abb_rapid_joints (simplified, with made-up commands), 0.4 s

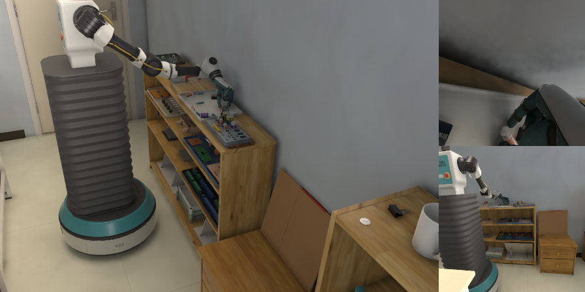R joints 45 -3 37 -52 -78 41, 582 -342 888, -39 -44 -81, 75 -66 0, 10, tips 14 30 124, 15 65 125, 7 43 74, -10 40 66, -21 39 60. Torso joints 405. Base. Camera -224 -2002 1723, 37 78 -50, 91 -42 3
MoveAbsJ [45.2,-2.5,36.9,-52.3,-78.0,40.6], v10, fine, tool0;
g_MoveTo 9.5;
Set_thumb [14.4,29.7,124.3];
Set_index [15.1,65.0,125.2];
Set_middle [6.5,43.5,74.0];
Set_ring [-9.9,40.4,66.2];
Set_little [-21.1,39.3,59.5];
Set_torso [404.8];
Set_base [0.0,0.0,0.0];

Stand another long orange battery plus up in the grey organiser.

MoveAbsJ [45.1,-2.5,36.9,-52.2,-77.9,40.6], v10, fine, tool0;
g_MoveTo 0.4;
Set_thumb [15.4,35.5,124.3];
Set_index [16.0,58.7,125.4];
Set_middle [6.5,43.4,74.0];
Set_ring [-9.5,40.2,66.6];
Set_little [-21.6,39.3,59.6];
Set_base [0.0,-0.2,0.0];
